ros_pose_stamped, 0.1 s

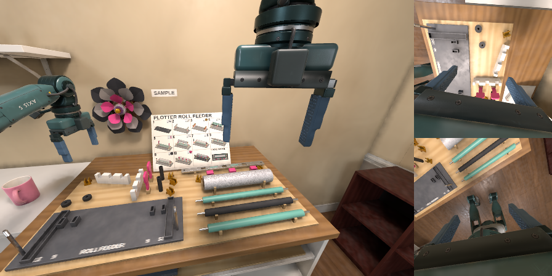R 349 -52 1237, 0 0 -100, 0 -100 0, 110. L 524 503 1081, 1 -1 -100, 99 11 0, 110. Base. Head 7 24. Camera 122 12 1328, 91 12 -40, 13 -99 0
right_pose: {position: {x: 0.3488, y: -0.0521, z: 1.2366}, orientation: {x: -1.000, y: 0.000, z: 0.000, w: 0.000}}
right_gripper: {position: 0.1100}
left_pose: {position: {x: 0.5235, y: 0.5035, z: 1.0807}, orientation: {x: 0.667, y: 0.745, z: 0.000, w: 0.004}}
left_gripper: {position: 0.1100}
base: {forward: 0.0000, left: 0.0000, turn_left: 0.000}
head: {pan: 0.127, tilt: 0.416}

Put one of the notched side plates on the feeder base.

right_pose: {position: {x: 0.3482, y: -0.0524, z: 1.2369}, orientation: {x: -1.000, y: 0.000, z: 0.000, w: 0.000}}
left_pose: {position: {x: 0.5228, y: 0.5032, z: 1.0815}, orientation: {x: 0.667, y: 0.745, z: 0.000, w: 0.004}}
base: {forward: 0.0291, left: 0.0243, turn_left: -0.023}
